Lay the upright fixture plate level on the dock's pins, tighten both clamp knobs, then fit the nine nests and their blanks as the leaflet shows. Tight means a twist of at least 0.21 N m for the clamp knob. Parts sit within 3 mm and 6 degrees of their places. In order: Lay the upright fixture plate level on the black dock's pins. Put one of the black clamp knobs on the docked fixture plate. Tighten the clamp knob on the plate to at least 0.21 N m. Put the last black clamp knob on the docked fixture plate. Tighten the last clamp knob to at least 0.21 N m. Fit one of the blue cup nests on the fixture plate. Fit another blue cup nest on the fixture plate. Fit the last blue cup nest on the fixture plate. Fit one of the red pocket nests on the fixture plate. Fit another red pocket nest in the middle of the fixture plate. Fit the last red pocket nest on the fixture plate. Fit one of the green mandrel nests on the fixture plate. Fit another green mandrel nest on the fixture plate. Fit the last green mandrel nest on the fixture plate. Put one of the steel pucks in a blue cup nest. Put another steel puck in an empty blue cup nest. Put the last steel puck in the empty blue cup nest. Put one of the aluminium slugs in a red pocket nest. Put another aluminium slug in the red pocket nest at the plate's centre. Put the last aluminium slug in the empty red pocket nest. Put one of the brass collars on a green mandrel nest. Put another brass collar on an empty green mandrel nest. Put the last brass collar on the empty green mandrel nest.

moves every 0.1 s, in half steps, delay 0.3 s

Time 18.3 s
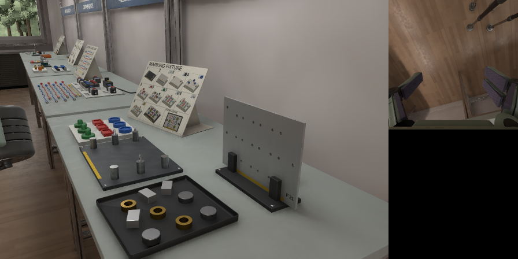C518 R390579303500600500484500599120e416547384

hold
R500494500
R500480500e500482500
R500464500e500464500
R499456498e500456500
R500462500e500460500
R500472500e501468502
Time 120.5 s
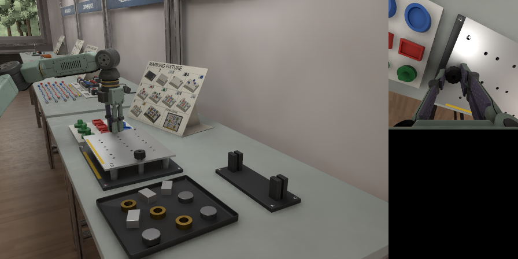C518 R426591538500600500563500423030e337546543

R500500500500610500500
R498502501500608500500e501506502
R498502501500610500500e499492498
R498502501500610500500
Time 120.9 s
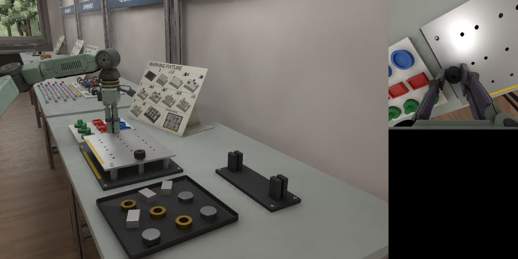C518 R426591538500600500487500401030e338546543

R498502501501610502500e500500500
R498502501500610500500e499496498
R498502501500608500500
R498502501502612499500e496494498
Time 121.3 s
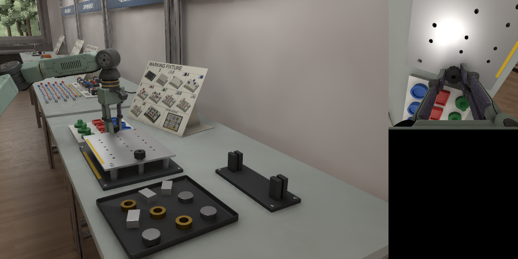C518 R426591538500600499418500442030e338546543

R499502503502612499500
R499502503502610499500e498504501
R499502503500608500500e496492498
R499502503500608500500
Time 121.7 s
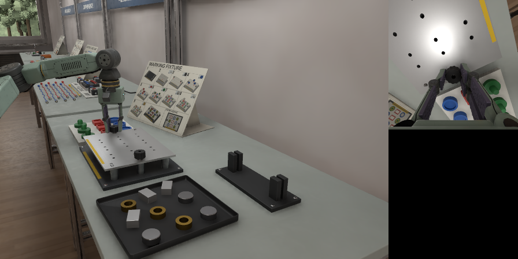C518 R426591538500600499400500510030e338546543

R499502503500608500500
R499502503500602500514
R499502503500566500511
hold
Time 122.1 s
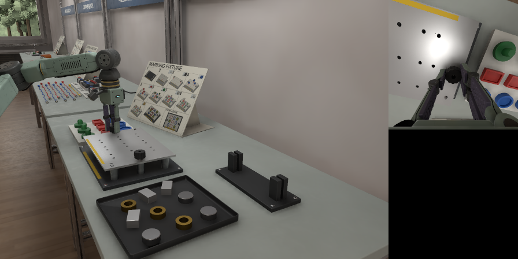C518 R426591538500600499439500579030e338546543

hold
R500498500500492500500
R500500500500456500500
R500500500500414500500e493470492
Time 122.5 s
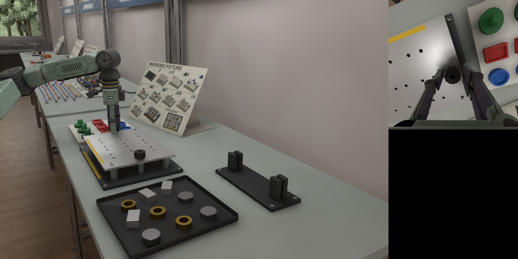C518 R426591538500600500484500599041e339551544

R500500500500392500500
R500500500500390500500
R500500500500392500500
R500500500500390500500
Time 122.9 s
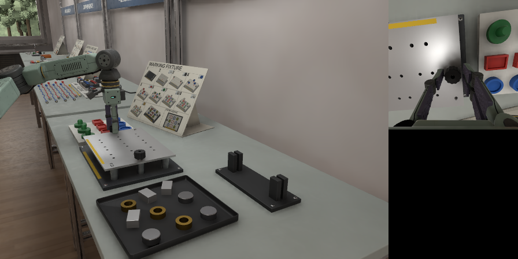C518 R426591538499600500444500583041e337545543

R500498500500392500500
R500500500500392500500
R500500500502390499500e497490495
R500500500502390499500
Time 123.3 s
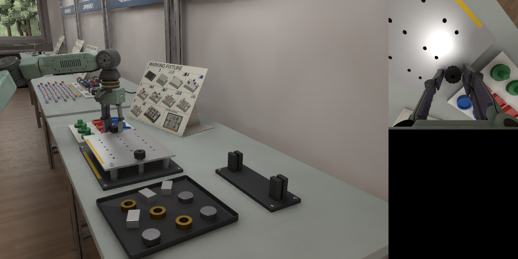C518 R426591538500600500403500526041e337540541

R500500500499392498500e498504501
R500500500500390500500e498500501
R500500500500392500500e501504502
R500500500500390500500e500500500
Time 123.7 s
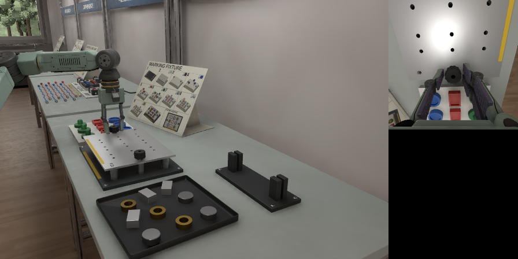C518 R426591538500600500415500448041e336536539

R500500500500392500500e499494498
R500500500500388500500e503500501
R500500500500390500500e500502500
R500500500500392500500e499508503
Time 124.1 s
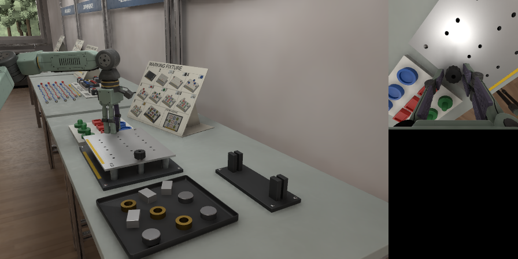C518 R426591538500600500480500402041e336537540

R500500500500390500500
R502500499500388500500e501504502
R500500500500390500500e500502500
R500500500500392500500e498504501
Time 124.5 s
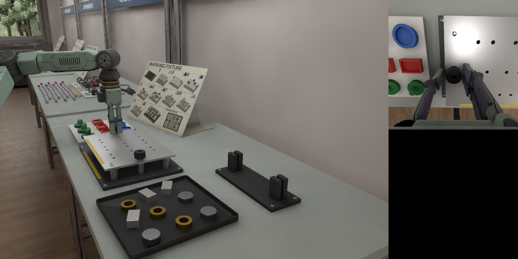C518 R426591538500600500557500418041e336537540

R500500500500392500500e500500500
R500500500500390500500e499494498
R500500500500390500500e500500500
R500500500500392500500
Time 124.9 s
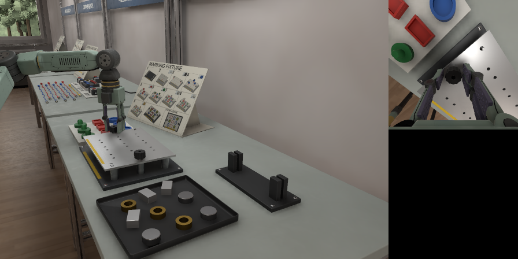C518 R426591538500600500599500487041e336537540

R500500500500390500500e498476489
R500498500500396500500
R500500500500436500500
R500500500500478500500
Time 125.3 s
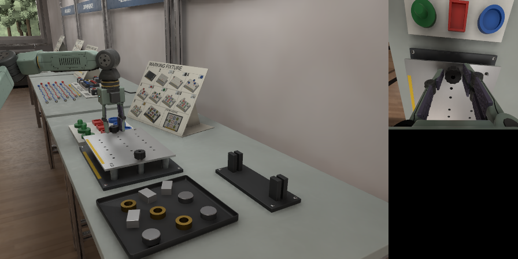C518 R426591538500600500571500571041e336534538

hold
R500500500500500500478
hold
hold
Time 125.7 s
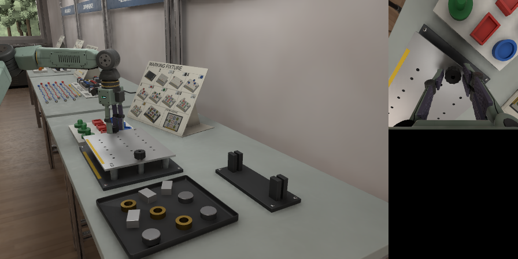C518 R426591538500600500538500592041e336531537

hold
hold
hold
hold
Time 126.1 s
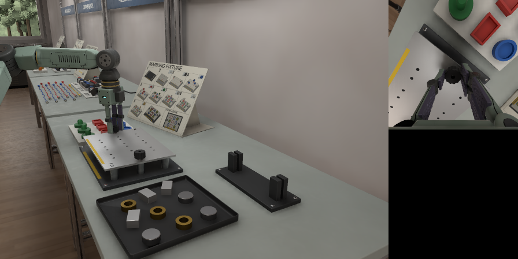C518 R426591538500600500538501592031e336531537

hold
hold
hold
R501500502500544500500
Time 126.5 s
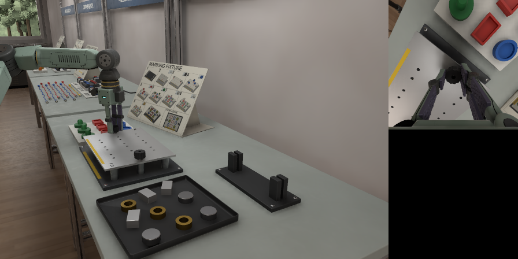C518 R426591538500600500538501592030e336531537

R501500502500586500500
R501500502500606500500
R501500502500604500500
R501500502500604500500e503542517
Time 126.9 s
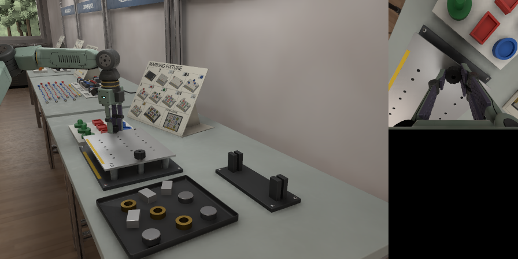C518 R426591538500600500549501587030e336532538

R501500502500608500500
R501500502500606500500
R501500502500606500500
R501500502500604500500
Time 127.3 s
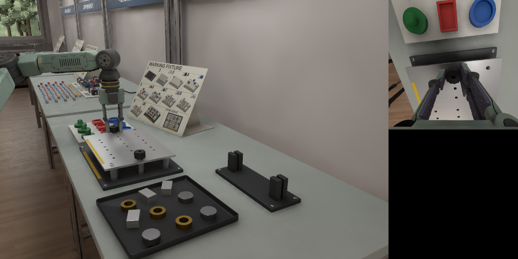C518 R426591538500600500596500528030e337540541

R501500502500608500500e500502500
R500500500500606500500
R500500500500606500500e499494498
R500500500500606500500e499492498
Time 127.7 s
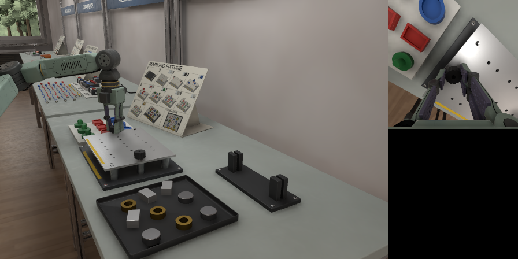C518 R426591538500600500588500452030e338546543

R500500500500604500500
R500500500500606500500e501506502
R498500501500604500500e499494498
R498500501500604500500
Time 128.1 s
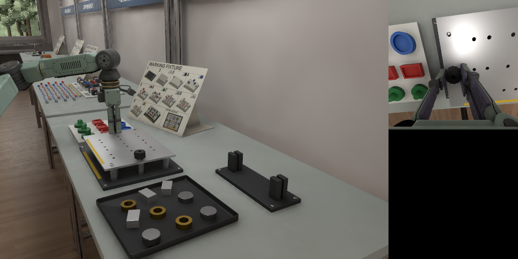C518 R426591538500600500528500404030e337545543

R498500501500606500500e500502500
R498500501501606502500e499494498
R498500501501606502500
R498500501501604502500e499494498
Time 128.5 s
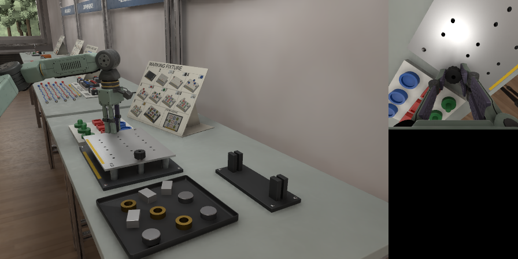C518 R426591538500600500444500417030e337547543

R498500501500604500500e501492497
R499500503500606500500
R499500503500604500500e499494498
R499500503500604500500
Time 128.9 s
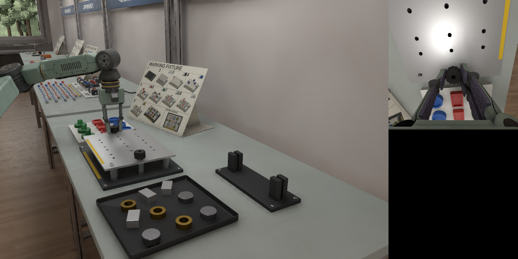C518 R426591538500600500404500471030e338546543

R499500503502606499500e500502500
R499500503502606499500e496492498
R499500503502596499515
R499500503500560500511
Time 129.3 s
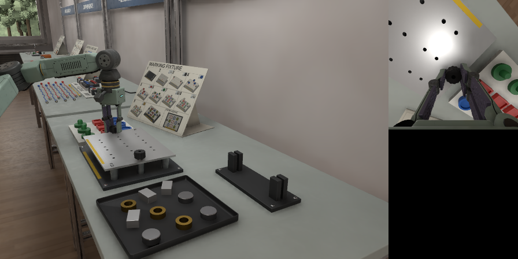C518 R426591538500600499412500547030e338546543

R499500503500522500500
hold
R500500500502492499500
R500500500500456500500
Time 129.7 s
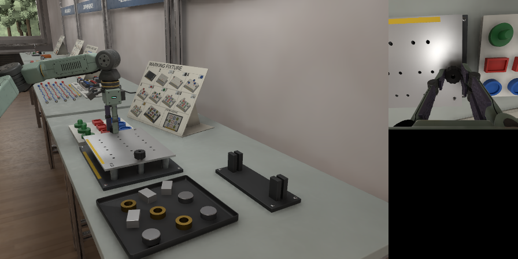C518 R426591538500600499459500591036e338547543

R500500500500418500500e495470491
R500500500500398500500
R500500500500396500500
R500500500500396500500
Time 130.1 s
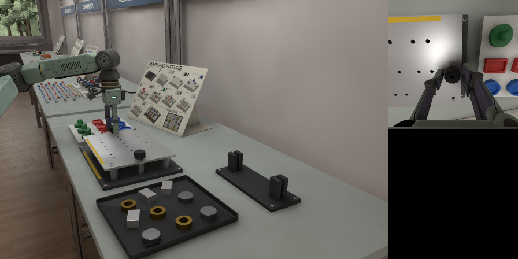C518 R426591538500600500448500585041e337546543

R500500500500396500500
R500500500500394500500e497488495
R500500500500394500500
R500500500500396500500e498502501
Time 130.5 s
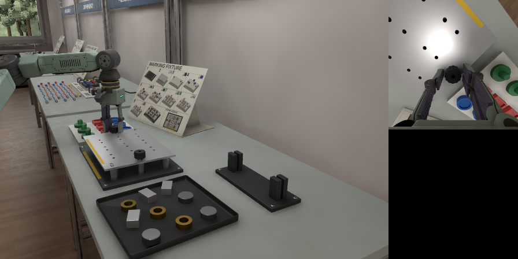C518 R426592538500600500403500526041e336539541

R500498500500396500500e499508503
R500500500499396498500e497500499
R500500500500400500500e499506503
R500500500500440500500
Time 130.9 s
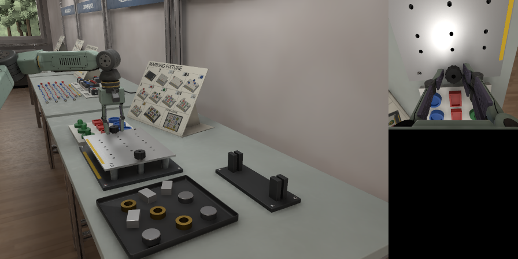C518 R426592538499600500414499449041e336536540

hold
hold
R500500500500500500478
hold
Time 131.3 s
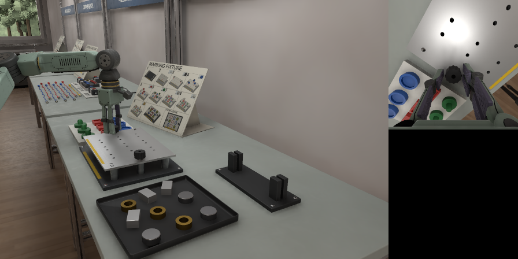C518 R426591538500600499462499407041e336538540

hold
hold
R500500500
hold
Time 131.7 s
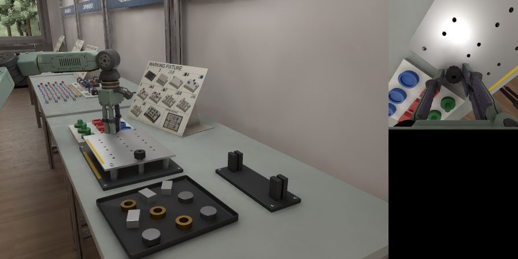C518 R426592538500600499464499407035e336537540

hold
hold
hold
hold
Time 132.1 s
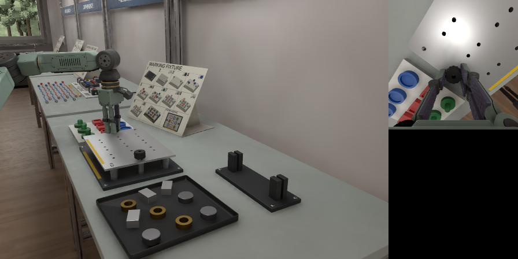C518 R426592538500600499463499407030e336537540

hold
hold
R502500499
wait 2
R502500499502518499500
R502500499502534499500
R502500499500542500500
R502500499500542500500
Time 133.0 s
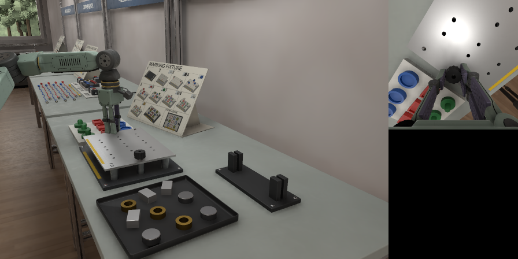C518 R426592538500600499462499407030e336537540

R502500499500532500500
R500500500500500500500
hold
hold
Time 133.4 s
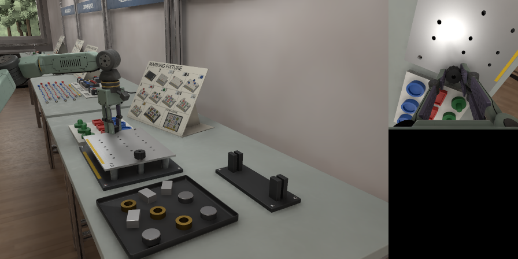C518 R426592538500600500438499422030e337540541

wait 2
R500500500500502500500
R500500500500516500500
R500500500500530500500
R500500500500526500500
